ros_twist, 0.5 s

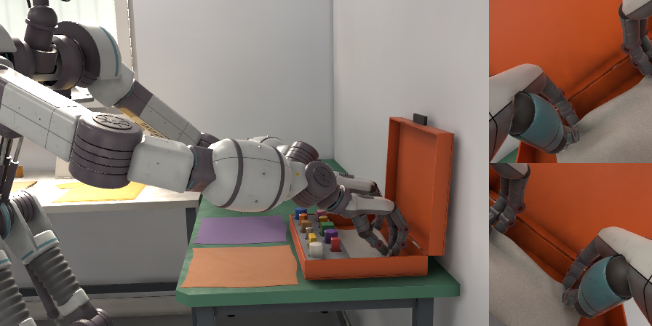R 935 169 34, 28 19 -94, 76 55 34, 1, tips 22 53 152, 30 76 153, 6 73 154. L 867 326 37, 33 9 -94, -91 -25 -34, 0, tips 23 -52 153, 30 -74 154, 6 -67 154. Camera 1138 -1027 461, -41 89 -18, 91 42 -4

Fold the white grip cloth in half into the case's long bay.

right_twist: {linear: {x: 0.000, y: 0.000, z: 0.000}, angular: {x: 0.00, y: 0.00, z: 0.00}}
right_gripper: {position: 0.018}
right_thumb: {thumb_x: -0.002, thumb_y: -0.012, thumb_z: 0.002}
right_index: {index_x: 0.000, index_y: 0.000, index_z: 0.000}
right_middle: {middle_x: 0.000, middle_y: 0.002, middle_z: 0.000}
left_twist: {linear: {x: 0.000, y: 0.000, z: 0.000}, angular: {x: 0.00, y: 0.00, z: 0.00}}
left_gripper: {position: 0.016}
left_thumb: {thumb_x: -0.002, thumb_y: 0.008, thumb_z: 0.000}
left_index: {index_x: 0.000, index_y: -0.002, index_z: 0.000}
left_middle: {middle_x: 0.001, middle_y: -0.006, middle_z: 0.000}
